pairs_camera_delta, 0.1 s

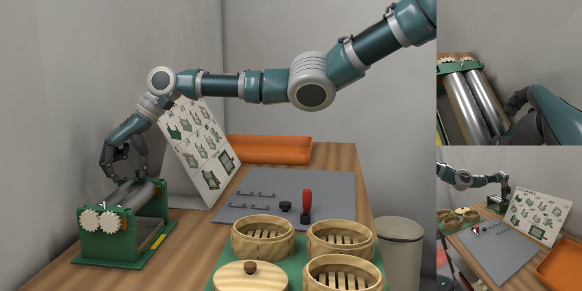R -207 65 988, 3 97 24, -96 10 -27, 43, tips 21 12 125, 24 71 126, 7 70 125, -10 41 66, -21 39 59. Base. Camera 429, -3 -97 -24

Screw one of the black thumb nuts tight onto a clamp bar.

position x=-13 y=-3 z=+11 rotation rx=+0.1 ry=-4.5 rz=-0.6 grip=-13 thumb thumb_x=-3 thumb_y=+14 thumb_z=-1 index index_x=+0 index_y=+0 index_z=+0 middle middle_x=+0 middle_y=+0 middle_z=+1 ring ring_x=+0 ring_y=+0 ring_z=+0 little little_x=-1 little_y=+0 little_z=-1 | base forward=+0 left=+0 turn_left=+0.1
